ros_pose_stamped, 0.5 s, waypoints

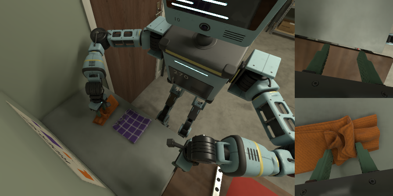R 484 -364 834, 9 3 -100, 96 26 10, 44. L 482 156 968, 0 -20 -98, -100 -1 1, 53. Base. Camera 694 129 1617, -48 -34 -81, -59 81 2
right_pose: {position: {x: 0.4845, y: -0.3640, z: 0.8336}, orientation: {x: 0.608, y: 0.792, z: 0.039, w: 0.028}}
right_gripper: {position: 0.0439}
left_pose: {position: {x: 0.4817, y: 0.1560, z: 0.9683}, orientation: {x: 0.707, y: -0.700, z: 0.071, w: 0.075}}
left_gripper: {position: 0.0533}
base: {forward: 0.0000, left: 0.0000, turn_left: 0.000}

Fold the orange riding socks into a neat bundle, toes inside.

right_pose: {position: {x: 0.5146, y: -0.3543, z: 0.8836}, orientation: {x: 0.602, y: 0.785, z: 0.115, w: 0.087}}
right_gripper: {position: 0.0610}
left_pose: {position: {x: 0.4821, y: 0.1555, z: 0.9685}, orientation: {x: 0.707, y: -0.700, z: 0.070, w: 0.075}}
base: {forward: 0.0002, left: 0.0001, turn_left: 0.000}
